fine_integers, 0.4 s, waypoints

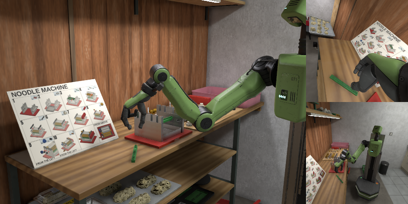R 630 -280 123, -4 2 -100, 91 -42 -4, 26, tips 15 26 125, 24 67 126, 6 67 125, -10 40 66. Base. Camera 1059 763 469, -43 -88 -22, -90 44 0
62986,-28001,12345,-26117,-16724,269,2629,1528,2600,12459,2355,6714,12554,622,6744,12539,-983,4031,6551,0,0,0

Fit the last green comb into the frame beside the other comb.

63262,-28019,1568,-26051,-16373,441,2631,1507,2554,12450,2351,6670,12552,620,6750,12536,-985,4030,6560,-2,0,0
